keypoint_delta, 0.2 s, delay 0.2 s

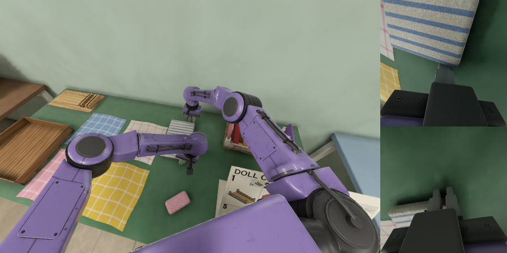R 12 665 563, 0 100 0, 98 1 -21, 13. L -43 665 298, -34 94 7, 92 35 -20, 0. Base. Head -18 52. Camera 687, 0 79 62, 100 0 0

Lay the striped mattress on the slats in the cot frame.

R498507494500500500500500500 L501506505500501501500501501 B500500500
